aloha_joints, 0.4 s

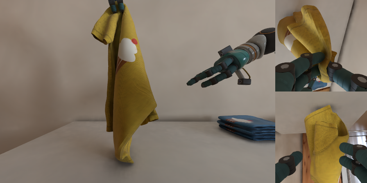R joints 70 74 -23 94 132 -75 -146, 516 -182 1023, 1 87 -50, -100 1 0, 55, tips 0 -37 145, 12 36 146, -12 36 146. L joints 157 57 -84 79 -63 93 61, 511 59 1246, 35 -20 -92, 94 5 35, 0, tips 0 7 145, 12 -3 146, -12 -5 147. Torso joints 391. Base. Head 0 0. Camera 182 -2 990, 100 0 0, 0 -100 0
[2.742, 1.001, -1.473, 1.387, -1.095, 1.615, 1.072, 0.00, 0.000, 0.007, 0.145, 0.012, -0.003, 0.146, -0.012, -0.005, 0.147, 1.222, 1.296, -0.395, 1.641, 2.298, -1.313, -2.541, 0.44, 0.000, -0.037, 0.145, 0.012, 0.036, 0.146, -0.012, 0.036, 0.146, 0.391, 0.000, 0.000, 0.000, 0.001, 0.001]

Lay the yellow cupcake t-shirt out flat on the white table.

[2.752, 1.005, -1.471, 1.402, -1.092, 1.618, 1.086, 0.00, 0.000, -0.024, 0.125, 0.012, 0.021, 0.132, -0.012, 0.021, 0.132, 1.208, 1.309, -0.383, 1.657, 2.306, -1.308, -2.543, 0.44, 0.000, -0.037, 0.145, 0.012, 0.036, 0.146, -0.012, 0.036, 0.146, 0.391, 0.057, 0.020, -0.006, 0.000, 0.001]
